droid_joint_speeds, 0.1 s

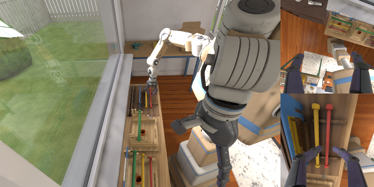R joints 75 81 -126 101 -36 -13 -57, 225 -524 954, 7 -2 -100, -95 31 -8, 27, tips 0 -22 146, 0 22 147. L joints 154 4 -146 73 -80 73 -140, 388 240 1462, 0 0 -100, 0 -100 0, 126, tips 0 75 146, 0 -74 147. Torso joints 734. Base. Camera 562 361 1800, -19 -72 -67, -95 30 -4

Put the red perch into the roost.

[-0.21, -0.10, -0.07, -0.13, 0.34, -0.02, -0.04, 0.78, 0.000, 0.000, 0.000, 0.000, 0.000, 0.000, 0.01, 0.02, 0.03, 0.03, -0.01, -0.02, 0.01, 0.00, 0.000, 0.000, 0.000, 0.000, 0.000, 0.000, 0.002, 0.000, 0.000, 0.00]
